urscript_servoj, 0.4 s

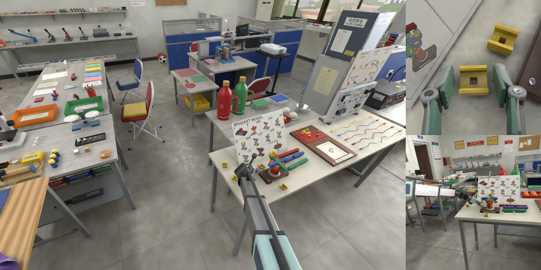R joints -23 70 157 130 -51 -35 -111, 874 237 23, 77 -16 -62, -21 -98 0, 46. Torso joints 704. Base. Camera 33 206 926, 71 32 -63, 42 -91 0
servoj([-0.3998, 1.2276, 0.157, 0.130, -0.8933, -0.6146, -1.9429])
rq_move(133)
set_torso([0.704])
set_base([0.000, 0.000, 0.0000])

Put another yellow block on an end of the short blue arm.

rq_move(254)
set_base([0.000, 0.000, 0.0001])
